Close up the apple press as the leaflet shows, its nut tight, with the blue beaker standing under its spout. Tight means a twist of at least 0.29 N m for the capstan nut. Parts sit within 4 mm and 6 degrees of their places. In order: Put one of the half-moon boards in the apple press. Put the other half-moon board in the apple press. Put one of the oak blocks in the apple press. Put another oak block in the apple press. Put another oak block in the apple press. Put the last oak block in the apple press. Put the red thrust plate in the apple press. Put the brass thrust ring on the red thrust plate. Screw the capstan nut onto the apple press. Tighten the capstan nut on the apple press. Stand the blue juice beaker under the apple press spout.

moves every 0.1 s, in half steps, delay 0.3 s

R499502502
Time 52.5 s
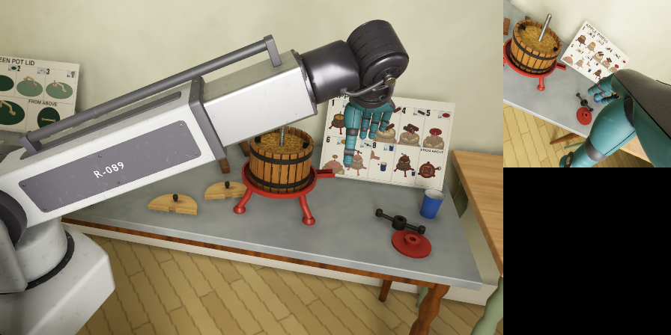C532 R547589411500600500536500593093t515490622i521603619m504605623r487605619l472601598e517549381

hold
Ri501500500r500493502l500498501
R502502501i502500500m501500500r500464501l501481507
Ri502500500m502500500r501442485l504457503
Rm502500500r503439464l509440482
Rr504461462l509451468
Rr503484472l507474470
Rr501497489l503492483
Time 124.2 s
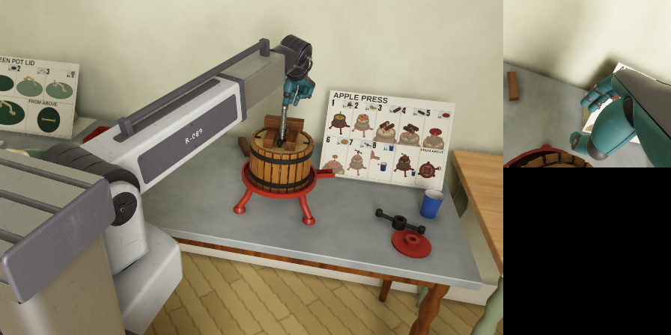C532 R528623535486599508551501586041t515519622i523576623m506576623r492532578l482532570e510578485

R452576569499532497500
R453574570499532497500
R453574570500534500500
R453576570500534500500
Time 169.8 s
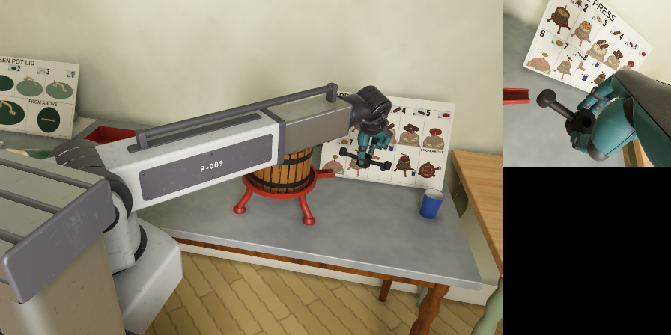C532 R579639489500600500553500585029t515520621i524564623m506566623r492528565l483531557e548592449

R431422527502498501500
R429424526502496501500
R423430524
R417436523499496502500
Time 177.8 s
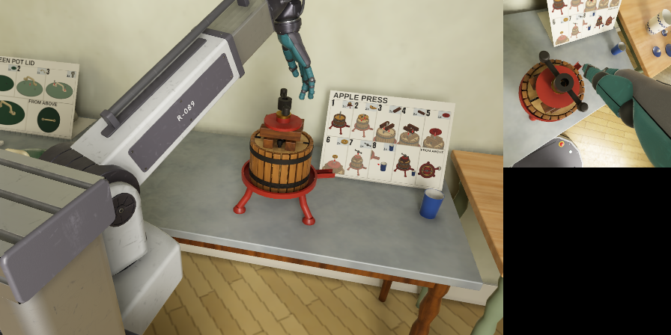C532 R516589487457589488587545523003t554595585i528627605m505598624r484615612l462605595e501543464

Rt497498500l506492483
Rt500497501m500499497r500499497
R501510503t500496502r500500499l501499497
R501524503t500497500r500500499
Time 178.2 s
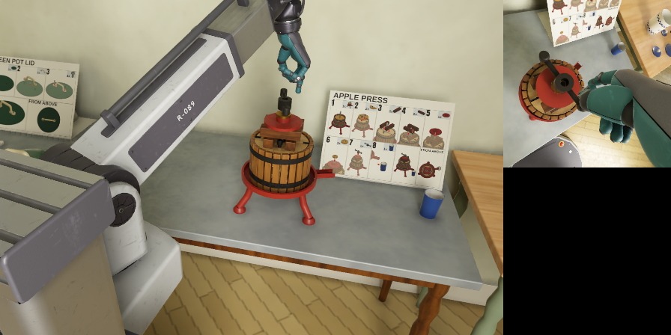C532 R516589487457589488587545523000t533582593i529612615m506529576r492526571l480530571e501543464

R502538501t499499500l501500497
R502546501l501500497
R502544501
R502536501
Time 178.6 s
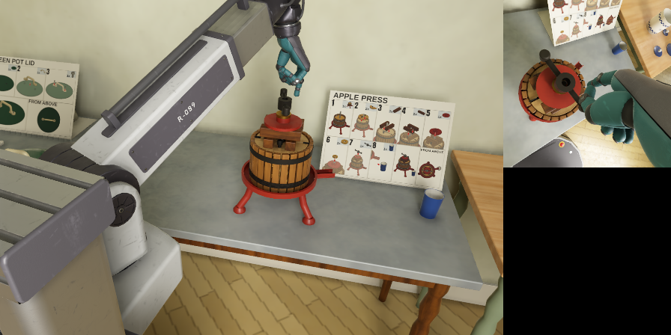C532 R516592487457589488586545523000t533578594i529610616m506529574r492526569l480529568e501545464

R493522496l501500499
R479510489
R459506490
R443504500
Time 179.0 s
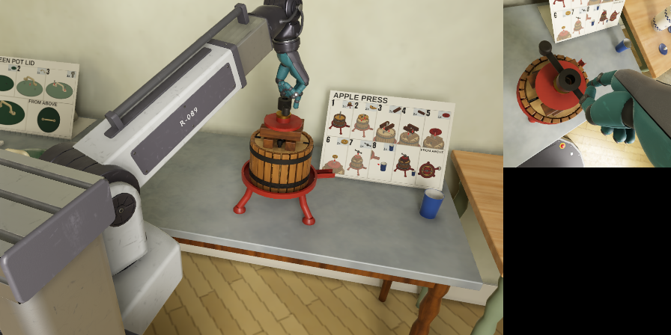C532 R516600487457589488586545523000t532578594i529610616m506529574r492526568l481529565e501553464

R439502518
R446504539501500503500i500496502
R466504557
R490502567i501496501
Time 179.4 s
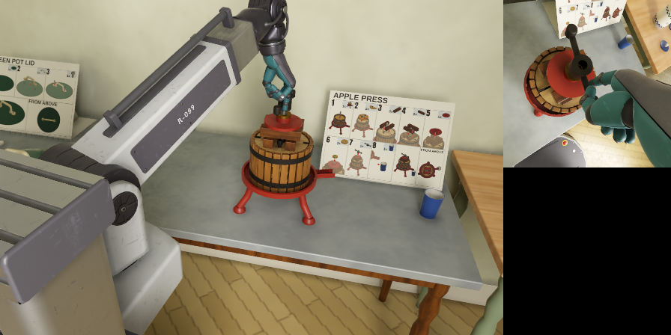C532 R507601486457590488587544522000t532578594i529613614m506529574r492526568l481529565e494554462

R515502566
R540504556i502500500
R557504534i502500500
R567504510
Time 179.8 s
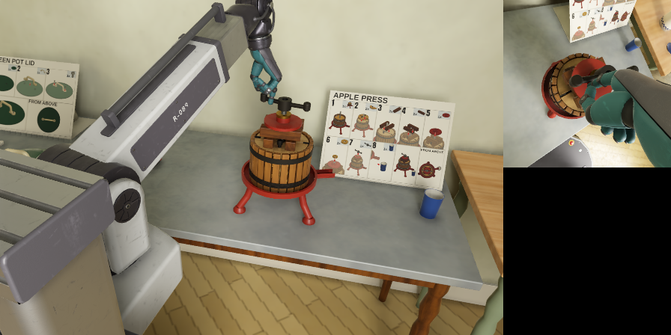C532 R501601498456589488586545522000t532578594i528608617m506529574r492526568l481529565e488553472

R565504484i501504499
R555504462
R535504444i500506498
R511504434i499504498
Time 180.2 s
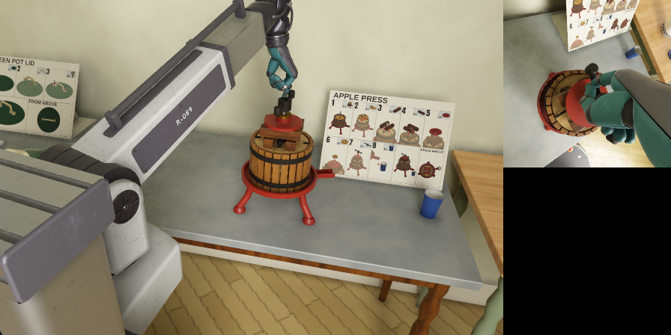C532 R513601504456589488586546523000t532578594i530605617m506529574r492526568l481529565e498553480

R484504435i498501499
R462504445i497501499
R446502466
R435502490
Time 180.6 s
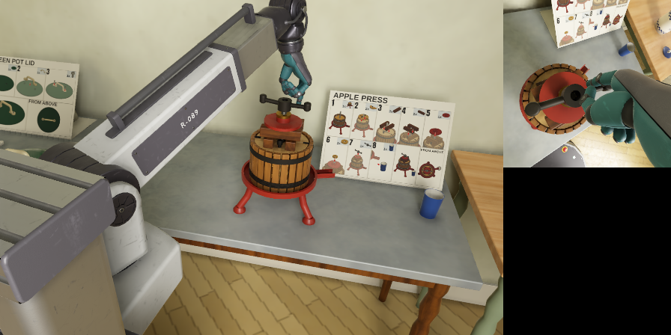C532 R519602491456589489586545523000t532578594i531612615m506529574r492526568l481529565e504553470

R435504516i499499500
R446504539i500499501
R466504557i500499501
R489504569i501498501
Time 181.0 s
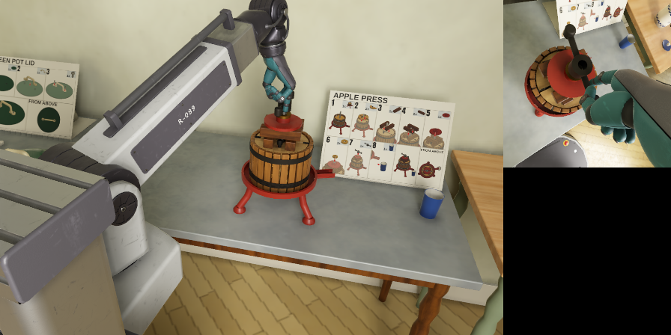C532 R506602486457589489587545523000t532578594i528615613m506529574r492526568l481529565e494554461

R515504566i502495502
R540504556i502495502
R556502535i502496502
R566502511
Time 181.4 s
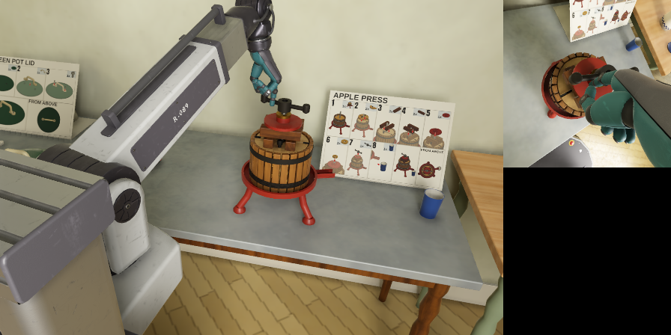C532 R501602498456589488586545522000t532578594i527612615m506529574r492526568l481529565e488554472

R566504485
R556504460
R536504443
R511504434i499503499
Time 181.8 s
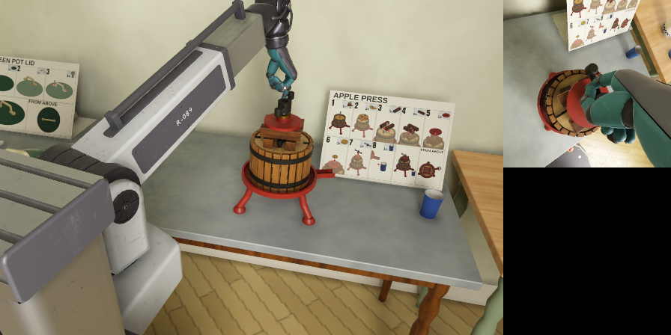C532 R515602503456589488586546523000t532578594i530605618m506529574r492526568l481529565e501554479

R486504436i499503499
R462504445i498503499
R444502465i498503499
R435502490i498502499
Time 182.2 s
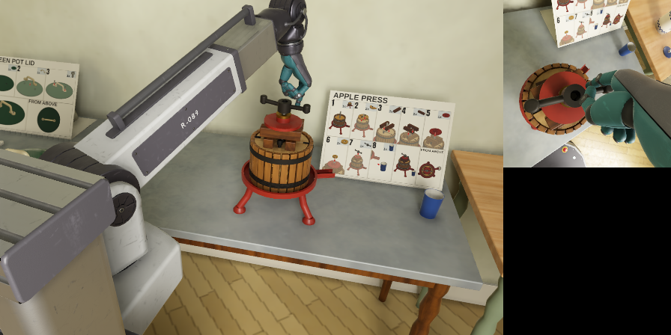C532 R519603491456589489586545523000t532578594i531609616m506529574r492526568l481529565e504554470

R437504517
R446504539
R465504556i500497501
R488504568i501495502
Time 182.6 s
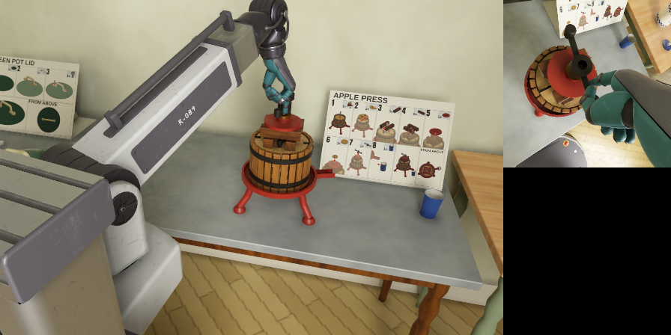C532 R507603486457589489587545523000t532578594i528615614m506529574r492526568l481529565e494555461

R515504566i502495502
R540504556i502496501
R556502535i502498501
R566504511i502499500
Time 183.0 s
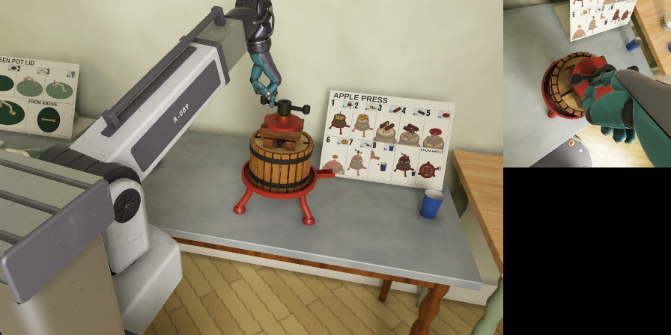C532 R501603498456589488586545522000t532578594i527611615m506529574r492526568l481529565e488555471

R566504485
R557504463i500503499
R535502444
R511502434i499504499
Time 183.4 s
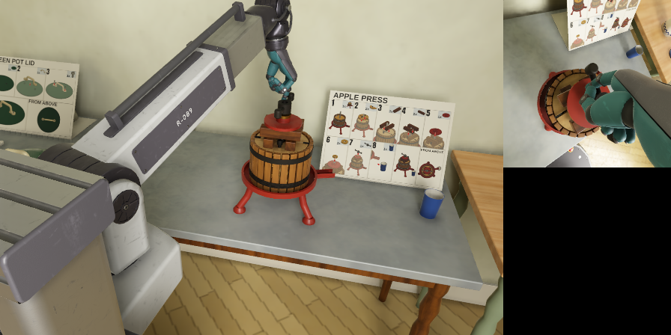C532 R513603504456589488586546523000t532578594i530605617m506529574r492526568l481529565e498555480

R486504436i498504499
R463504446i498504499
R446504466
R435504487i498500500
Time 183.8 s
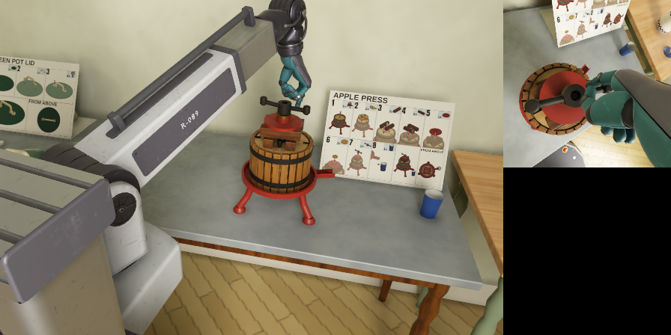C532 R518603490456589489586545523000t532578594i530610616m506529574r492526568l481529565e503555466

R436504514i498497501
R445504538
R465504556i501496501
R488504568i502496501
